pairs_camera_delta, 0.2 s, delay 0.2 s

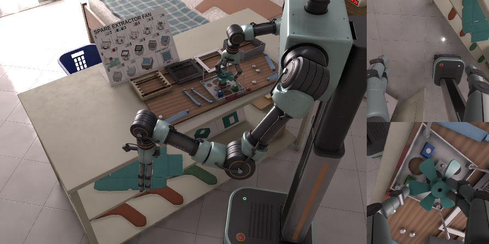R 216 -230 1775, -6 68 73, -89 -37 27, 62, tips 0 -41 145, 12 39 147, -12 39 147. L -115 172 1264, 2 70 71, 20 -70 68, 126, tips 0 75 145, 12 -74 147, -12 -74 147. Base. Camera 1214, -2 -70 -71

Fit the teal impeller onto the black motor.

R: position x=+0 y=+7 z=+8 grip=-15 thumb thumb_x=+0 thumb_y=+7 thumb_z=-1 index index_x=+0 index_y=-6 index_z=+0 middle middle_x=+0 middle_y=-5 middle_z=+0 | L: position x=+0 y=+0 z=+0 | base forward=+0 left=+0 turn_left=+0.0
